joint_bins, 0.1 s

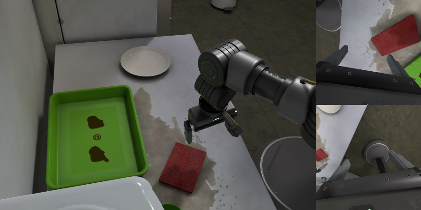R joints 142 -15 -115 80 -57 56 -170, 448 89 1129, 0 0 -100, 0 -100 0, 110. L joints 72 87 -75 105 -82 9 73, 364 545 848, 4 -21 -98, 59 80 -15, 110. Torso joints 663. Camera 181 1109 1521, 38 -60 -71, -83 -56 3

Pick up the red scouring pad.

127 128 128 128 128 127 128 255 165 124 87 126 129 126 122 255 129
